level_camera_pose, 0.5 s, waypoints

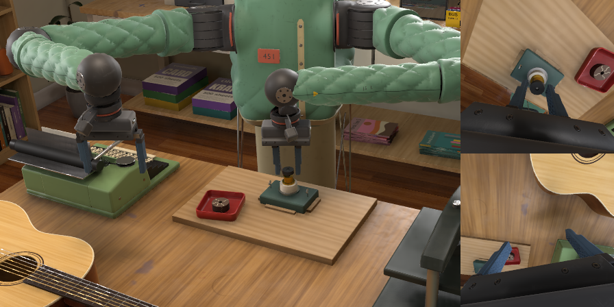R -299 717 1327, 0 100 0, -99 0 15, 110. L 75 841 1488, 1 100 0, -99 1 15, 37. Camera 949, -4 47 88, 100 7 0
R425679582500600500401500515110 L519710622501600500401501515037

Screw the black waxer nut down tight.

L519710622501600500401501515000
